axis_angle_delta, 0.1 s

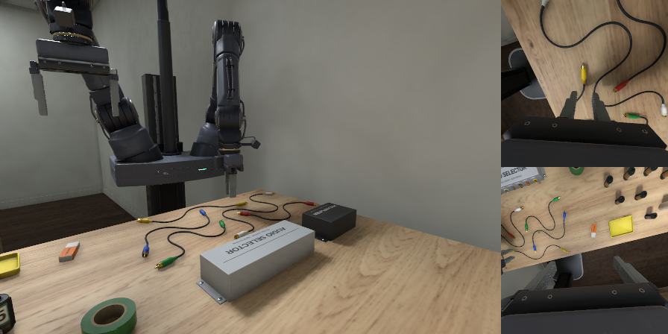R 453 -305 1087, 0 0 -100, 0 -100 0, 110. L 412 55 851, 0 1 -100, 98 -19 0, 28. Camera 1075 -301 1061, -83 53 -17, 54 84 0

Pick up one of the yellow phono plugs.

right position: 0.0 0.0 0.0
left position: -0.1 -0.1 -1.7; rotation: -0.04 -0.06 1.00 6.0; gripper: 2.7
